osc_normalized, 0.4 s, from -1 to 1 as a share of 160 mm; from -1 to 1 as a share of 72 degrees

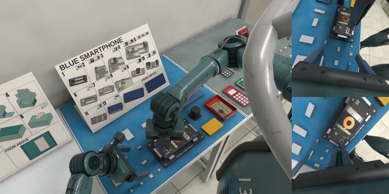R 355 -86 891, 0 0 -100, -82 -57 0, 12. L 403 9 867, -16 -62 -76, -97 26 0, 100. Base. Camera 151 191 1525, 46 -48 -75, -77 -64 -7

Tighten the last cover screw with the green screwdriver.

[-0.036, 0.019, -0.020, 0.001, 0.001, 0.694, 1.00, 0.000, 0.000, 0.000, 0.000, 0.000, 0.000, -0.82, 0.000, 0.000, 0.000]
